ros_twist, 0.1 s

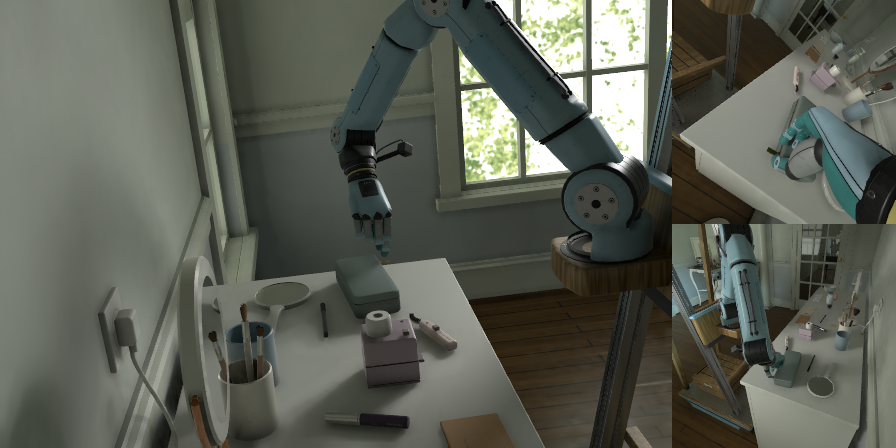R 599 -294 60, 0 0 -100, -13 99 0, 9, tips 15 30 124, 15 64 125, 6 43 74, -10 40 66, -22 39 60. Camera 722 1197 627, -2 -95 -32, -99 6 -11

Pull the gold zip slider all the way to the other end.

twist: {linear: {x: 0.000, y: 0.000, z: -0.048}, angular: {x: 0.00, y: 0.00, z: 0.00}}
gripper: {position: 0.008}
thumb: {thumb_x: 0.000, thumb_y: 0.000, thumb_z: 0.000}
index: {index_x: 0.000, index_y: 0.000, index_z: 0.000}
middle: {middle_x: 0.000, middle_y: 0.000, middle_z: 0.000}
ring: {ring_x: 0.000, ring_y: 0.000, ring_z: 0.000}
little: {little_x: 0.000, little_y: 0.000, little_z: 0.000}
